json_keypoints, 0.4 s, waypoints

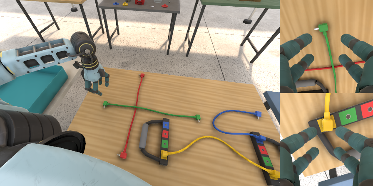R 411 -392 74, 3 21 -98, 100 4 4, 26, tips 18 -21 131, 19 21 131, -19 20 131, -19 -20 131. L 356 396 136, 1 0 -100, 99 17 1, 41, tips 18 29 131, 19 -29 131, -19 -29 131, -19 29 131. Base. Camera 117 38 589, 53 31 -79, 51 -86 0
{"right": {"points": [406.8, -416.8, 191.7, 388.0, -392.7, 73.4, 433.8, -391.0, 75.4], "thumb": [18.3, -21.0, 130.8], "index": [18.6, 21.1, 131.2], "middle": [-18.6, 20.1, 131.2], "ring": [-18.6, -20.3, 131.0]}, "left": {"points": [354.9, 395.8, 256.2, 385.6, 401.0, 136.4, 325.6, 390.7, 136.0], "thumb": [18.4, 28.6, 131.3], "index": [18.6, -28.5, 131.3], "middle": [-18.6, -28.6, 131.2], "ring": [-18.6, 28.7, 131.1]}, "base": [0.0, 0.0, 0.000]}

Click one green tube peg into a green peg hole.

{"right": {"points": [406.7, -416.9, 191.4, 388.3, -392.7, 73.1, 433.3, -391.0, 75.1], "thumb": [18.3, -20.3, 130.7], "index": [18.6, 20.8, 131.0], "middle": [-18.6, 19.7, 130.5], "ring": [-18.6, -20.5, 130.9]}, "left": {"points": [355.8, 389.5, 246.3, 384.6, 377.7, 126.4, 327.6, 401.1, 126.2], "index": [18.6, -28.5, 131.4], "middle": [-18.6, -28.2, 131.1], "ring": [-18.6, 28.7, 131.2]}, "base": [0.3, -0.3, 0.000]}
